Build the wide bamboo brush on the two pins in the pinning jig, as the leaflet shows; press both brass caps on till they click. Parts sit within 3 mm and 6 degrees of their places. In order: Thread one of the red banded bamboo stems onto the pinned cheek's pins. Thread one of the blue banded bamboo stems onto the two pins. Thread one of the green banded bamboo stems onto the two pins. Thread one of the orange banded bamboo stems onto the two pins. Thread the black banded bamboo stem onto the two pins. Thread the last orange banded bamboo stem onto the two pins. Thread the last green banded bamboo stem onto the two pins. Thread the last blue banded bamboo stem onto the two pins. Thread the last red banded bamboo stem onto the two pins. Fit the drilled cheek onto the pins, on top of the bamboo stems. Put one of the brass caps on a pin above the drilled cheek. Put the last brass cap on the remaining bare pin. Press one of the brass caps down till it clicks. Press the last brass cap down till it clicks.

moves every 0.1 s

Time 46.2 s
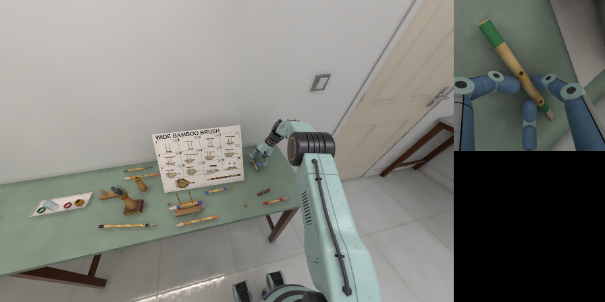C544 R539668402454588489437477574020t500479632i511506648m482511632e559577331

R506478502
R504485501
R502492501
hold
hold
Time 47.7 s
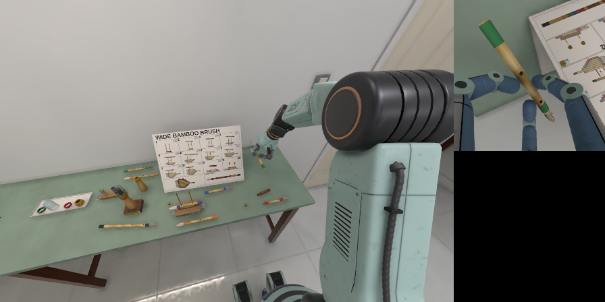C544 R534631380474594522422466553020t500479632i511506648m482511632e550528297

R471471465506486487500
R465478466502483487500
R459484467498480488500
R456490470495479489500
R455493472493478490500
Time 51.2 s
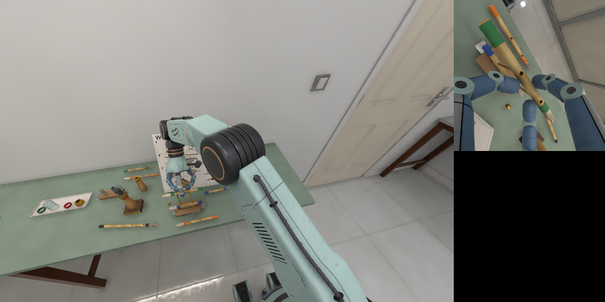C544 R455637331511583445426470440020t500479632i511506648m482511632e503556305

R500516500
R500523500
R500528500
R500530501
R500529500
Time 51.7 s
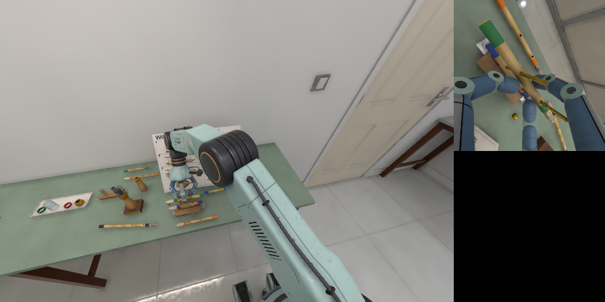C544 R455652331511583445426470440020t500479632i511506648m482511632e501562308

R500527500
R500524500
R500517500
R500510500
hold
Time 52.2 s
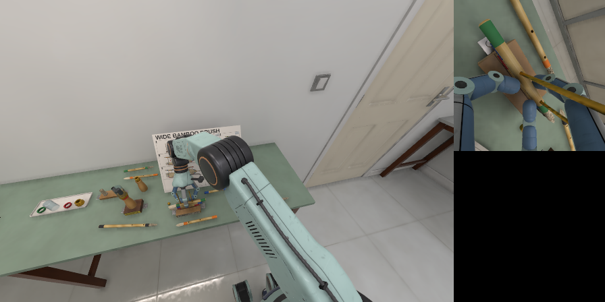C544 R455661331511583445426470440020t500479632i511506648m482511632e499568310

hold
hold
Ri506503500
hold
Ri506503499
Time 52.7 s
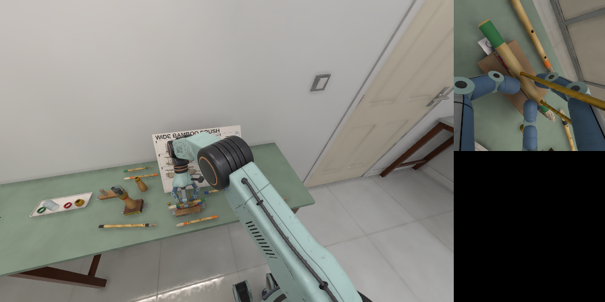C544 R455661331511583445426470440023t500479632i515508648m482512632e499568310

Ri506503499
Ri507505500
Ri506504501
hold
hold
hold
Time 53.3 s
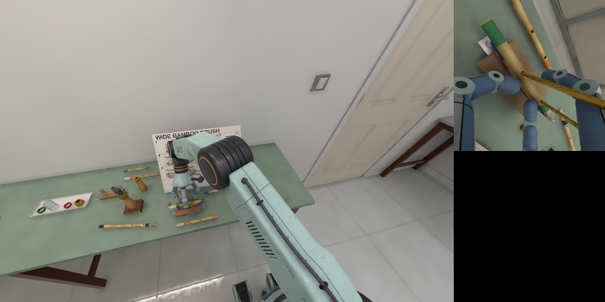C544 R455661331511583445426470440029t500479632i522513648m483512632e499567310

R500492504
R499482507
R498469506
R498458505i500500499
R499453504
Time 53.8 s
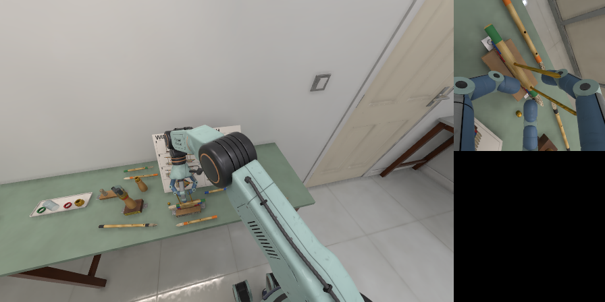C544 R454648334511583445426470440029t500479632i522513648m483512632e501563309

R501453504501501500500
R506456504505504500500
R514461502510506500500
R522470499515510500500i501500500
R528479498519513501500
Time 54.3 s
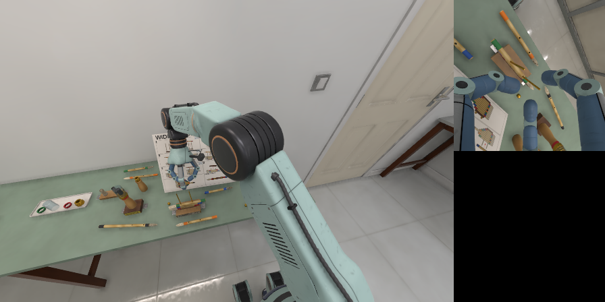C544 R460627335506590458420478443029t500479632i522513647m483512632e510544300

R534485497520515500500
R538487497518517499500
R542490497514520498500
R546494498511522497500
R550498498509523496500
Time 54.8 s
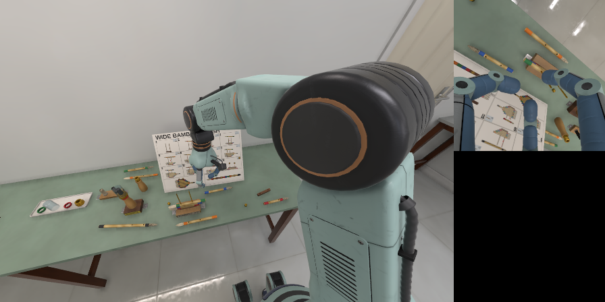C544 R482621335498599487405494471029t500479632i523513647m483512632e530522281

R552499497506524495500
R552500497505524495500
R552500498506524495500
R552500498506525496500
R552500497506525497500
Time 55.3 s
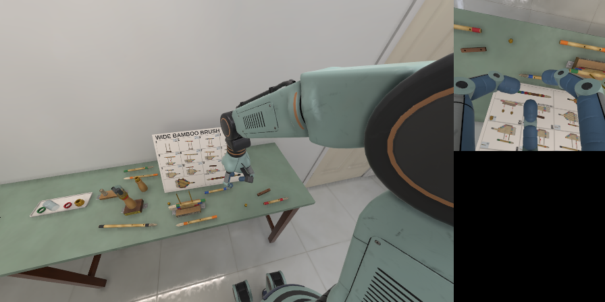C544 R511621334502600499401502517029t500479632i523513647m483512632e543514268

R552500497506524497500
R553500498506525498500
R553500498507525498500
R553500498507525499500
R553500498507524499500
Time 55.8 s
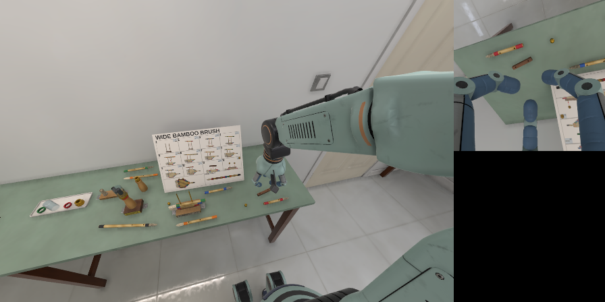C544 R540622333506599510420498560029t500479632i523513647m483512632e549511257

R553500498508524500500
R553500498508524500500
R554500497508525501500
R553502498508525502500
R553505498508524502500
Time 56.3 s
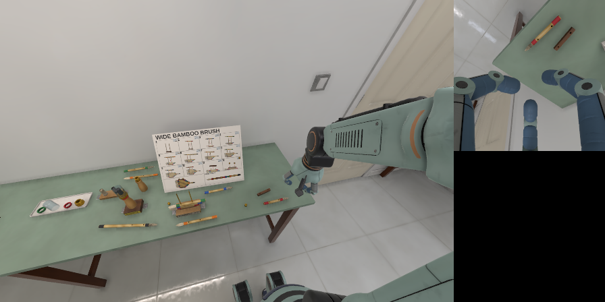C544 R569622332510597521457485589029t500479632i523513647m483512632e548511251

R552510498508523502500
R551515498508523502500
R544517498507519502500
R536516498506515502500
R525513499505511501500
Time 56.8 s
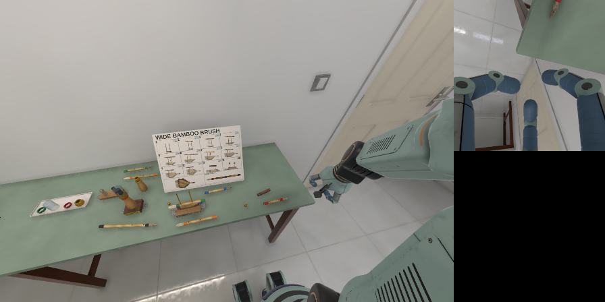C544 R593630331514594530494471595029t500479632i523513647m483512632e551512259

R515509500503507501500
R508505500
hold
hold
hold
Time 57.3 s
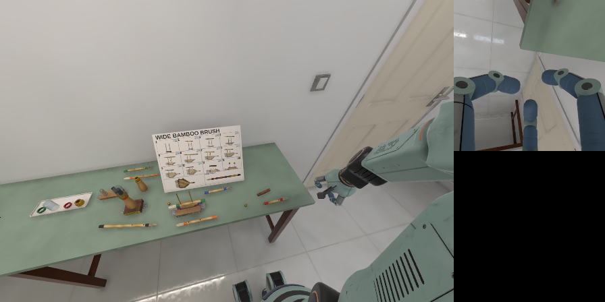C544 R598632332515594531500468595029t500479632i523513647m483512632e553512262

hold
B500502500
B500504500
B500506500
B500508500
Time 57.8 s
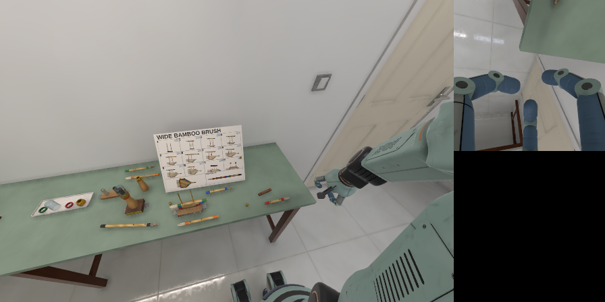C544 R598632332515594531500468595029t500479632i523513647m483512632e553512262

B500510500
B500511501
B500513501
B500515500
B501517500
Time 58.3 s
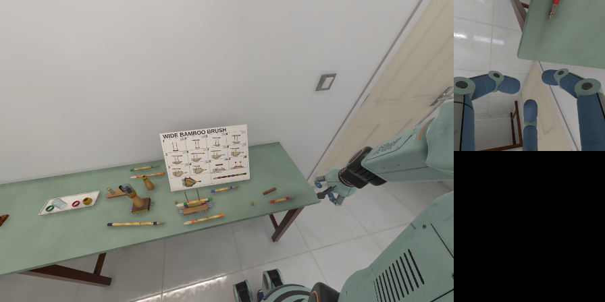C544 R597632332515594531500468595029t500479632i523513647m483512632e553512263

B501519500
B500521501
B500523501
B500524500
B500526500
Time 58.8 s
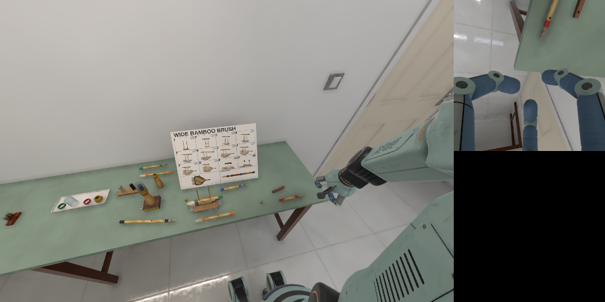C544 R597632332515594531500468595029t500479632i523513647m483512632e554512263

B500527501
B501528501
B501530501
B500531501
B500532500
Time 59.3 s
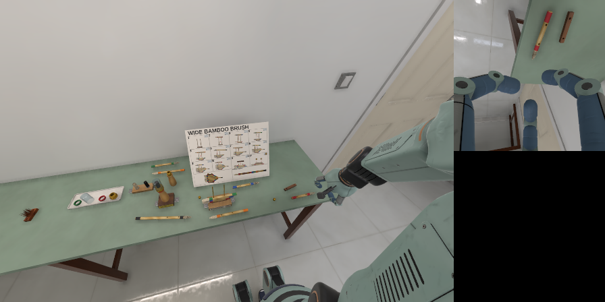C544 R598632331515594531500468595029t500479632i523513647m483512632e554512263

B500533500
B501534501
B501536501
B500537501
B500537501
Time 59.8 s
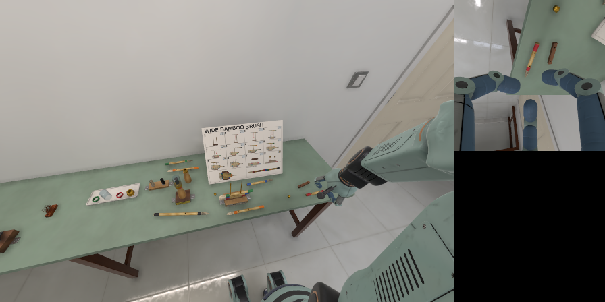C544 R598632332515594531500468595029t500479632i523513647m483512632e555512263

B501537501
B501538501
B500539501
B500540501
B500540501
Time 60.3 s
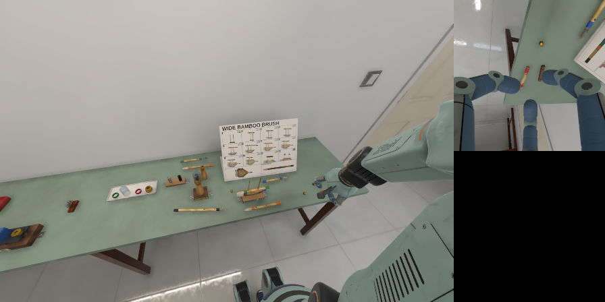C544 R598632332515594531500468595029t500479632i523513647m483512632e555512263

B501539501
B501540501
B501541501
B500540500
B500540500
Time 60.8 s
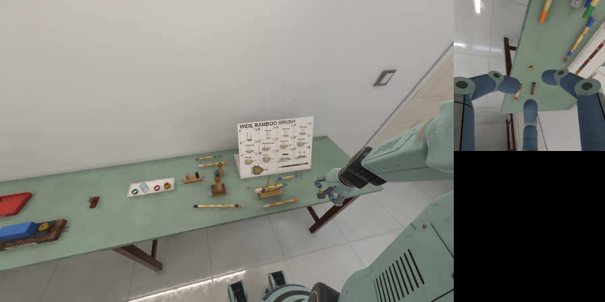C544 R598632332515594531500468595029t500479632i523513647m483512632e555512263

B500539501
B501539501
B501539501
B501538501
B500538501
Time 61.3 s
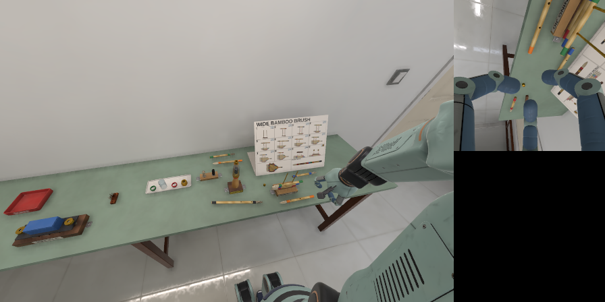C544 R598632332515594531500468595029t500479632i523513647m483512632e555512263

B500537501
B500536501
B501535501
B501534501
B500532501
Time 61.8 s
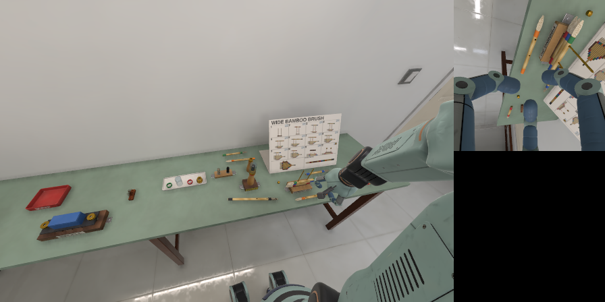C544 R598632331515594531500468595029t500479632i523513647m483512632e555512263

B500532500
B500530500
B501529501
B501528501
B500527501
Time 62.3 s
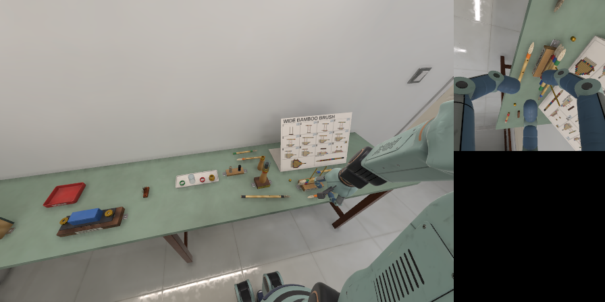C544 R598632331515594531500468595029t500479632i523513647m483512632e554512262

B500525500
B500524500
B500522500
B500520501
B501518501
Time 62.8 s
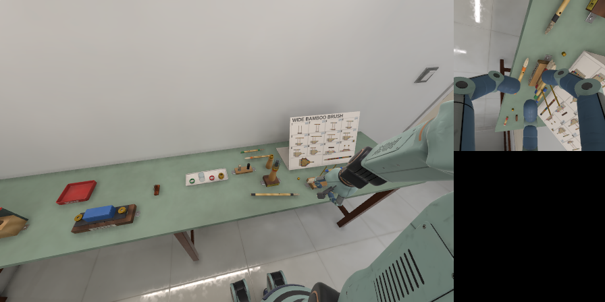C544 R598632332515594531500468595029t500479632i523513647m483512632e554512263

B501516500
B500514500
B500513500
B500511501
B500509500
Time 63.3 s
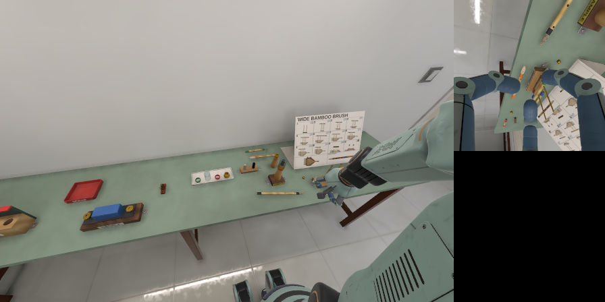C544 R598632332515594531500468595029t500479632i523513647m483512632e553512263

B500507500
B500505500
hold
hold
hold
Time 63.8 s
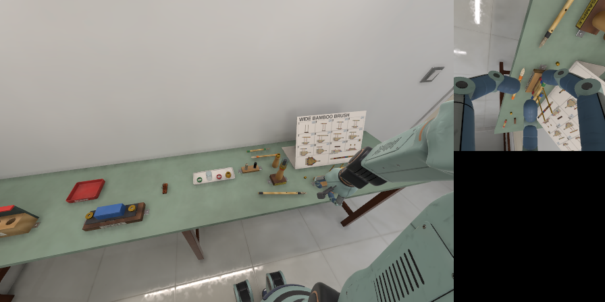C544 R598632332515594531500468595029t500479632i523513647m483512632e553512262

R506503502501503501500
R512507503502506503500
R522513506503509505500
R530517508504513507500
R537521510505516510500
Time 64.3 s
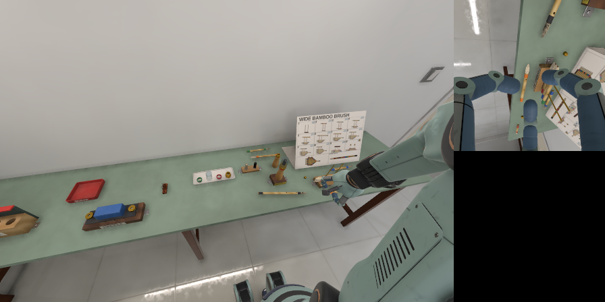C544 R608638335511593534520465591029t500479632i523513647m483512632e560515270

R542524511506519511500
R544525512505520512500
R545525512505520512500
R544525512505519512500
R542524511505518513500
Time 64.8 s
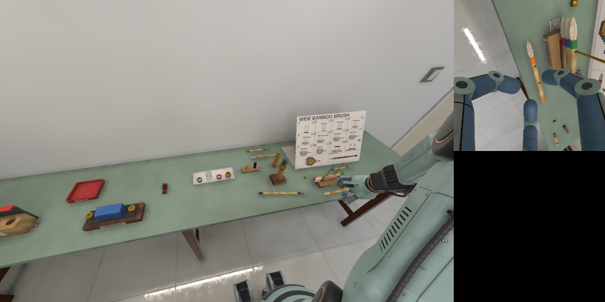C544 R632652342502592539559467574029t500479632i523513647m483512632e582527285

R536520510505515514500
R529516508505512513500
R520511505504508511500
R512506502503504507500
R505502501502502503500
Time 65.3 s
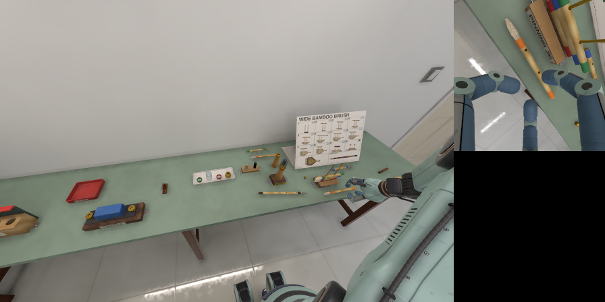C544 R643658346491589546576476561029t500479632i523513647m483512632e599538290

hold
R500500500500500500500
hold
hold
R498505504
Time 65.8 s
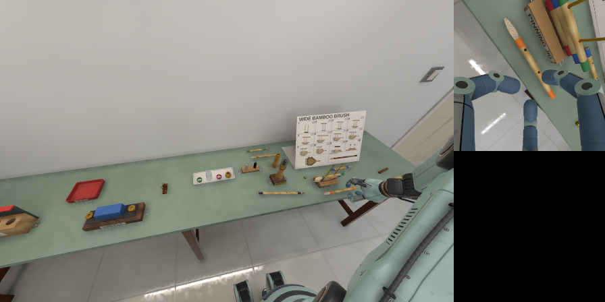C544 R644659346491588546576476560029t500479632i523513647m483512632e599539290

R497512508
R497519512
R496524514
R495525514500499500500
R495523513
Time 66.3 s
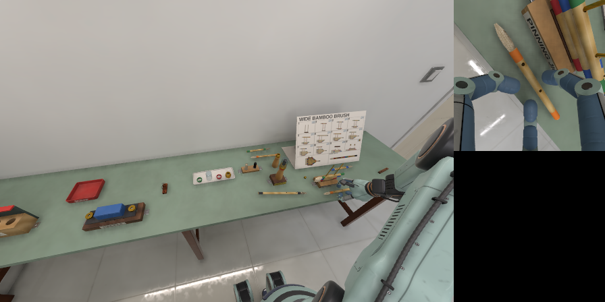C544 R641670353490588546576477561029t500479632i523513647m483512632e602546296

R497517509
R499511505
R500505502
hold
R500501500
hold
Ri493496500
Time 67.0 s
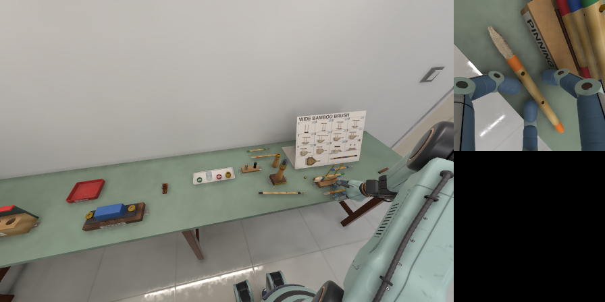C544 R641674355490588546576477561029t500480632i523513647m483512632e603550299

Ri494497501
Ri494497501
Ri493496500
Ri492495498
Ri491495497
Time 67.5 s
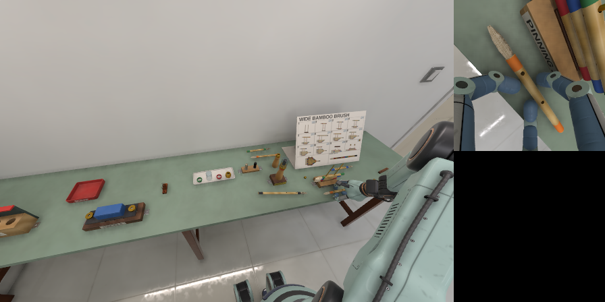C544 R641674355490588546576477561023t500479632i516509648m483512632e604550299

Ri490494497
Ri491495497
hold
hold
R500496499
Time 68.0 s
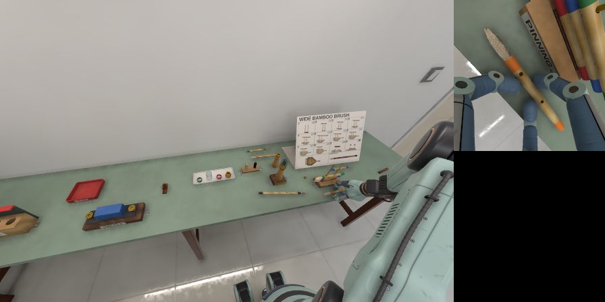C544 R641674355490588546576476561021t500479632i512507648m483512632e603550299

R500488498
R501479496
R501474494i493496497
R501478494
R501486496
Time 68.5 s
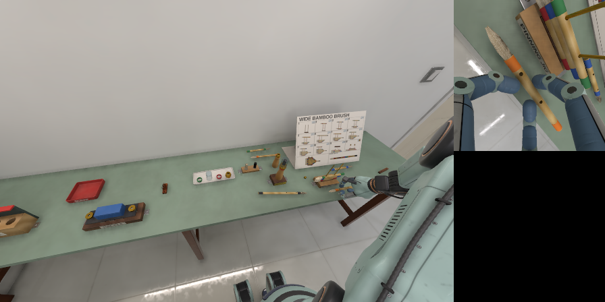C544 R641663353491588546576476561020t500479632i511506648m482511632e600543294

R501493498
hold
hold
hold
R500490502
R500478503
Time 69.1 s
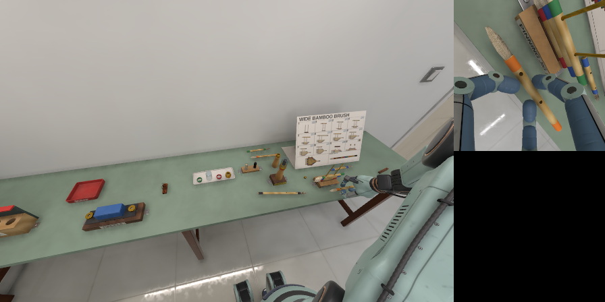C544 R641660353490588546576477561020t500479632i511506648m482511632e599541293

R499465504500500498500
R499455505
R499447507499501498500
R499447508499501498500
R498452515500500498500
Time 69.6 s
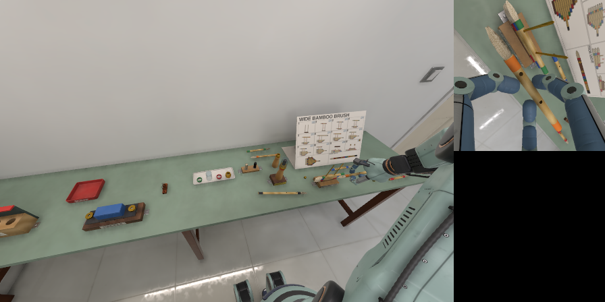C544 R641635356494589545575474560020t500479632i511506648m482511632e588530286

R497463522501500499500
R497483522502500500500
R498500516502499502500
R499504508
R500503503
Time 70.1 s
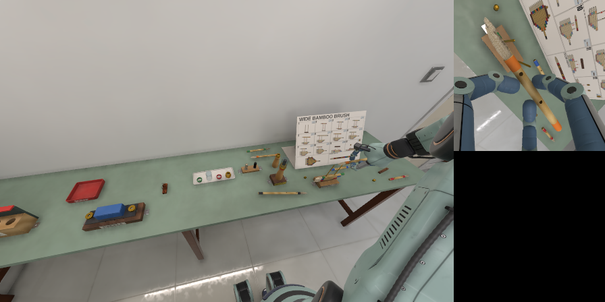C544 R639627364493588547575474561020t500479632i511506648m482511632e586529287

hold
R500500500
R499500500
R495504503
R490509507
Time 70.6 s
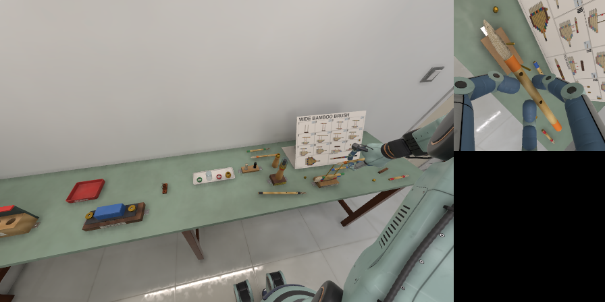C544 R638628366493588547575474560020t500479632i511506648m482511632e586530288

R486512509500500499500
R485514510
R488513509
R492512506500501500500
R495510503
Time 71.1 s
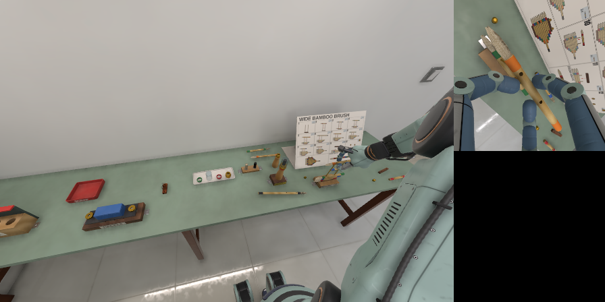C544 R632635370494588547575473560020t500479632i511506648m482511632e584531291

R498508501
R500507500
R501505499
R500503500
R500501500
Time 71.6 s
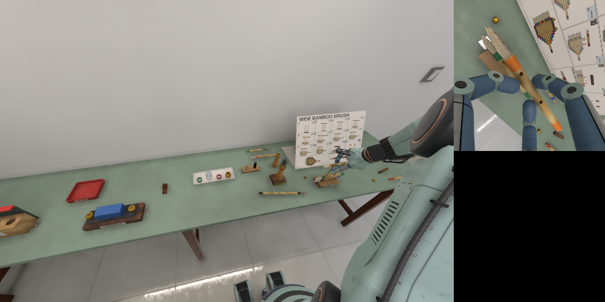C544 R632638370494588547575473560020t500479632i511506648m482511632e585532293

hold
hold
R500509500
R500519500
R500527500
R500532500
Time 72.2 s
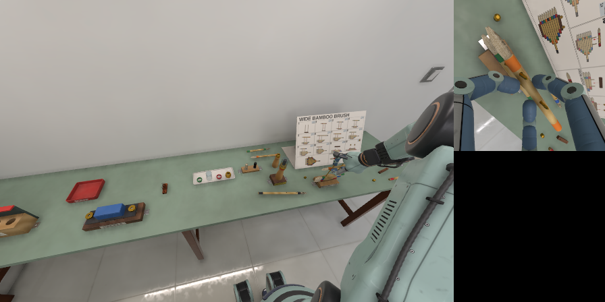C544 R632645370494588547576473560020t500479632i511506648m482511632e587535295

R500532500
R500529499
R500521499
R500513500
hold
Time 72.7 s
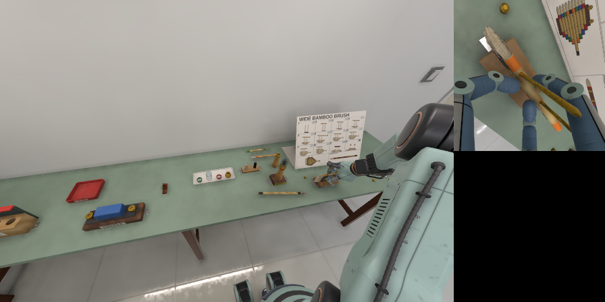C544 R632659370494588547575473560020t500479632i511506648m482511632e591542300

hold
hold
Ri506503500
hold
Ri506503499
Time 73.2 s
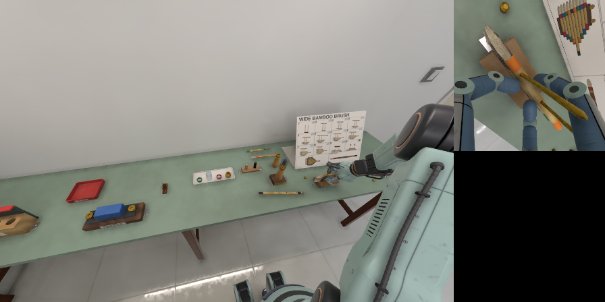C544 R632659370494588547575473560023t500479632i514508647m482511632e591542300

Ri506503499
Ri507505500
Ri506504501
Ri503502501
hold
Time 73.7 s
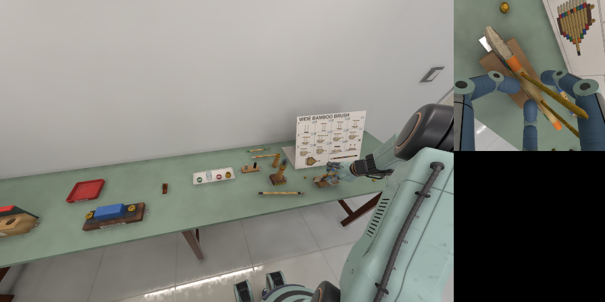C544 R632659370494588547575473560029t500479632i522513648m483512632e591542300

hold
R501494495
R502486488
R504477480
R505472472i501500499
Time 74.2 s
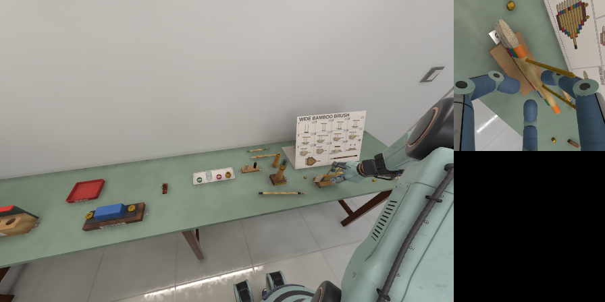C544 R633651363494588547575473560029t500479632i522513648m483512632e590537296

R500474465499500498500
R492481463498502497500i501501499
R477494467497503497500
R464507473497504498500
R455514482498505500500
